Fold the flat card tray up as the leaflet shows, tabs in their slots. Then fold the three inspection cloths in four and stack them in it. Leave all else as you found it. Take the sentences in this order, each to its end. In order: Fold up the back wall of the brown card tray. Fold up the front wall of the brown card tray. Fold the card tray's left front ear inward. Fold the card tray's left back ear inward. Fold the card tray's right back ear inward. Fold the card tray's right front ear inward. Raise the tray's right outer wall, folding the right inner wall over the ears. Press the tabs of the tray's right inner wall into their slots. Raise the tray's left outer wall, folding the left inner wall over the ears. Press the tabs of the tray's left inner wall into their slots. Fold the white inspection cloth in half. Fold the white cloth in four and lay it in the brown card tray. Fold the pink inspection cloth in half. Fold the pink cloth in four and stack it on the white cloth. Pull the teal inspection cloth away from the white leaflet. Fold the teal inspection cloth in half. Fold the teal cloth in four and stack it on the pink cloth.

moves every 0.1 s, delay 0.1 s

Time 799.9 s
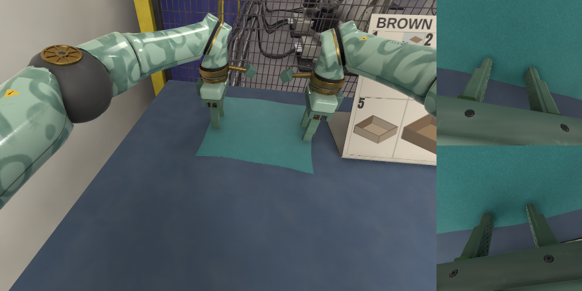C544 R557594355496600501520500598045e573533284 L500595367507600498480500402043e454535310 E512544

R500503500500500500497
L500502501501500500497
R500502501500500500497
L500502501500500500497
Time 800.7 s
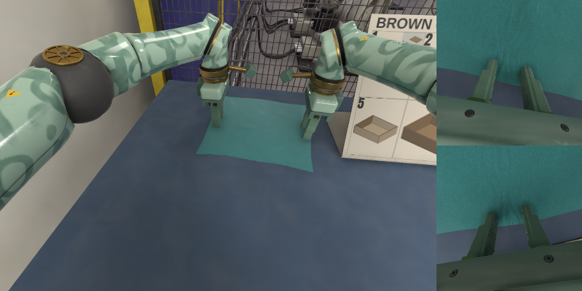C544 R556594355496600501520500598034e573533284 L500595367506600498480500402032e454535310 E512544

R500502501500500500497
L500502500500500500497
R500502500500499500497
L500502500501500500497
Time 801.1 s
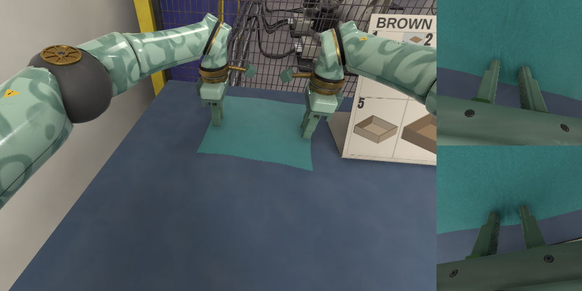C544 R557594355496600500521500598028e573533284 L500595367507600498480500402026e454535310 E512544

R500502501501500500497
L500502500500500500497
R500502500500500500497
L500502501500500500497
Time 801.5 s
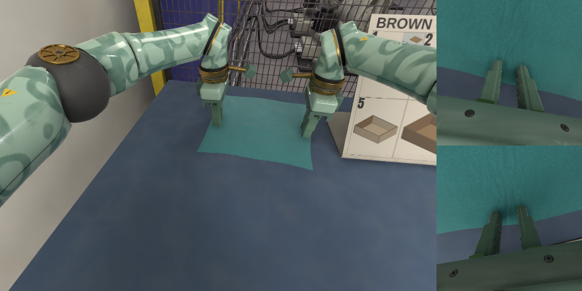C544 R556594355496600501520500598023e573533284 L500595367507600499480500402020e453535310 E512544

R500502500500500500497
L500502500500500500497
R500502501500500500497
L500502500500500500497
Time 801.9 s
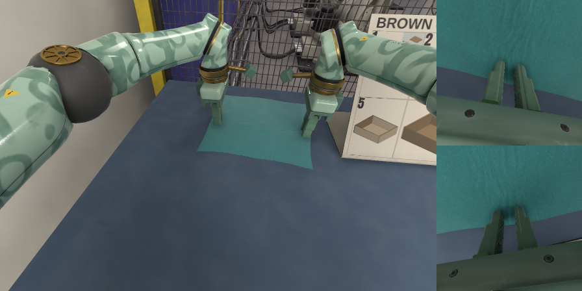C544 R556594355496600500520500598017e573533284 L500595367507600498480500402015e454535310 E512544

R500502500501500500497
L500502500500500500497
R500502500500500500497
L500502500500500500497
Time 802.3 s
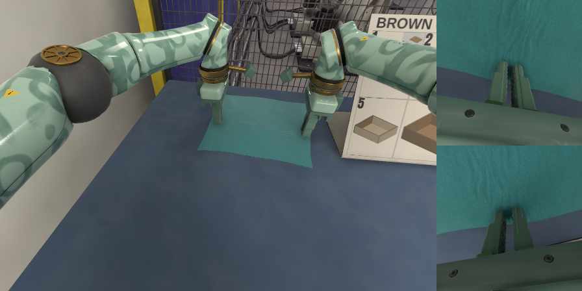C544 R556594355496600501520500598011e573533284 L500595367507600498480500402008e454535310 E512544

R500502500500500500497
hold
hold
hold
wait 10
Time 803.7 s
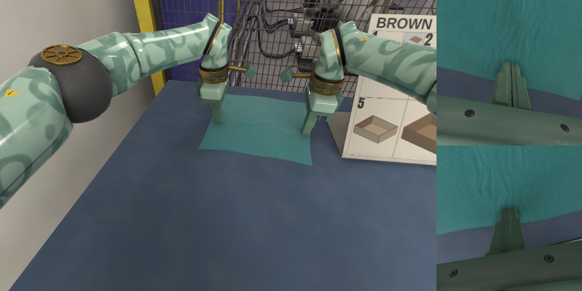C544 R556594355497600501521500598000e573533284 L500595367507600498480500402000e454535310 E512544

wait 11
R500502498 L499502498
R499502495 L499502495
R499502494 L499502493
R498502492 L499502492
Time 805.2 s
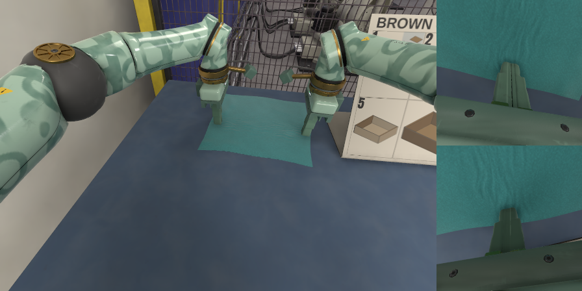C544 R556594354497600501520500598000e575532283 L500595365507600499480500402000e452535310 E512544

R497502486 L497502487
R495502480 L496502480
R494503476 L495502475
R494503475 L495502475
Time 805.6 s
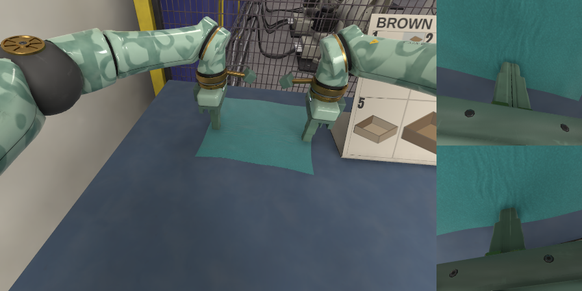C544 R555594347497600501520499598000e582529281 L499595359507600499480500402000e444533311 E512544

R495503475499500501500 L495502476
R495503475 L495502475
R495503475 L495502475
R494503475499500501500 L495502476
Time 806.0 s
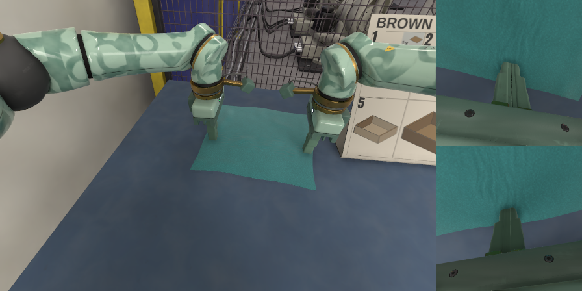C544 R553594337497600501520499598000e591525277 L497595348507600499480501402000e434531310 E512544

R494503475 L495502476
R495503475 L495502475
R495503475 L495502475
R494503475 L495502475
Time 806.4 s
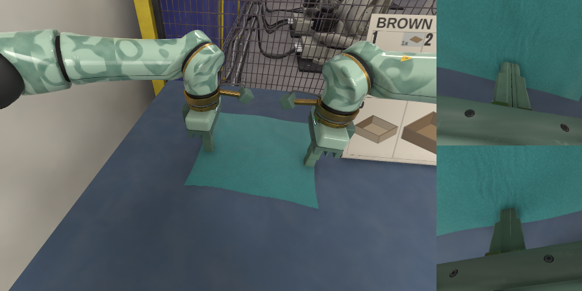C544 R551594327497600501520499598000e598523273 L494595338507600500480501402000e427530309 E512544

R494503475 L495502475
R495502475 L495502476
R495502475499500501500 L495502476
R494502475 L495502475
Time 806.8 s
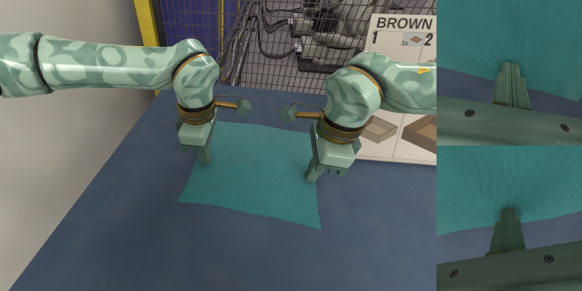C544 R549594316497600502520499598000e602522269 L492594328506600500480501402000e421530308 E512544

R494502475 L495502475499500499500
R495502475 L495502475
R495502475 L495502475
R495502477e505497495 L495502476
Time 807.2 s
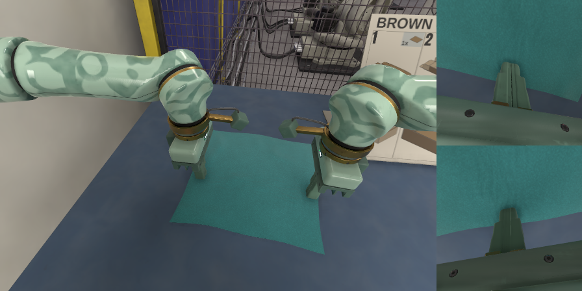C544 R546594306497600502520499598000e606521266 L490594318507600500480501402000e416530307 E512544

R496502483e504497496 L496502483
R498502489 L498502490
R499502493 L499502493
R499502494 L499502493
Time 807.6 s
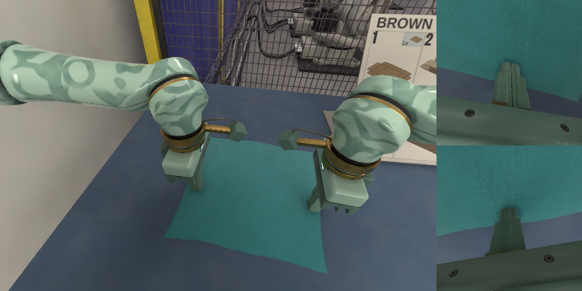C544 R545594300497600502520499598000e607520264 L489594312507600500480501402000e414530306 E512544

R499502496
L499502498
hold
hold
R500496500 L500496500
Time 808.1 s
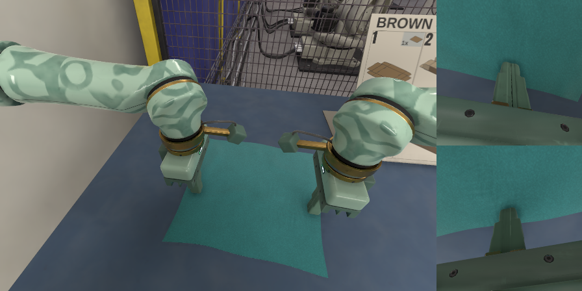C544 R545594299497600501520499598000e608519264 L489594310507600499480501402000e414530306 E512544

R500491500 L500492501
R500492500 L500492501
hold
hold
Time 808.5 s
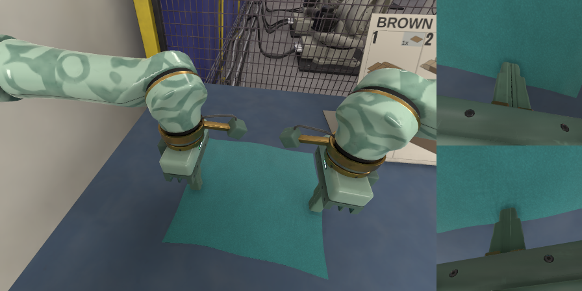C544 R545591299497600501520499598000e608518264 L489592311507600499480501402000e414529306 E512544

hold
L500500499
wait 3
R500499503500500501540 L501499502500500501540
R501498506500500501540 L502498505500500501540
